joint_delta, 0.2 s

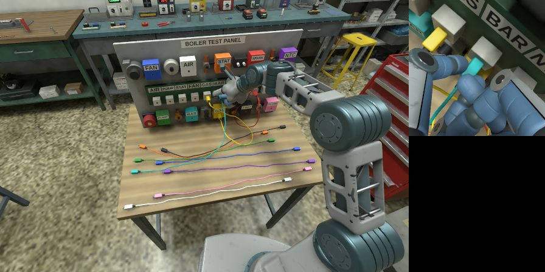R joints 55 -83 33 75 -10 33 109, 679 192 184, 48 41 -77, 35 -90 -26, 0, tips 0 -27 158, -23 0 98, 0 -15 133, 0 0 149. Torso joints 589. Base. Head 9 50. Camera 17 175 698, 64 10 -76, 15 -99 0

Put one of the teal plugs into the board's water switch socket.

R501498499502500502500510t500489495i500500500m500505506r504500498 B500500500 E500500
